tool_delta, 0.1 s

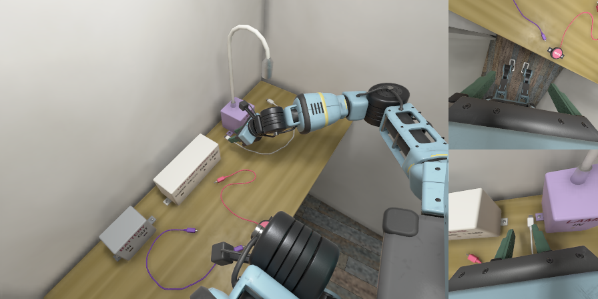R -18 691 557, -58 73 35, 51 0 86, 36. L 49 479 53, 0 100 0, 44 0 90, 110. Base. Camera 1582, -7 81 58, 100 8 0

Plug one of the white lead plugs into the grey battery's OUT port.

R505507524488506513500 L500500500500500500500
